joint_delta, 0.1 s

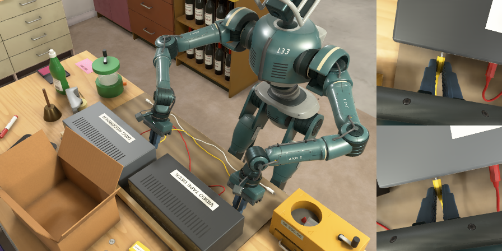R joints 84 28 -89 79 -110 75 -127, 600 -137 58, 33 0 -95, 1 -100 0, 11. L joints 82 48 -87 84 74 -71 37, 589 286 58, 32 -1 -95, -1 -100 1, 11. Torso joints 410. Base. Camera 1202 750 1133, -49 -55 -68, -74 68 -2

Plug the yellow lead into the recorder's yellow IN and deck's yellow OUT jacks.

R497491499478491485491489 L499497500494500503497489 B500500500
